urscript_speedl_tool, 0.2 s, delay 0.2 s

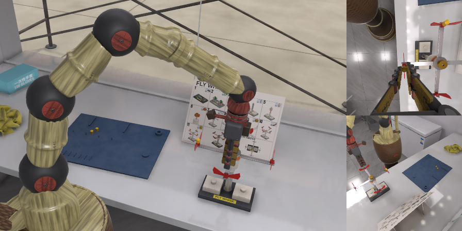R 218 812 954, -2 100 0, 32 1 95, 12. Base. Camera 1094, 2 55 83, 100 -4 0

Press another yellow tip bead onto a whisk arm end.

speedl(in_tool([0.002, 0.001, 0.009, 0.00, 0.00, 0.00]), a=5)
rq_move(242)
set_base([0.000, 0.000, 0.00])
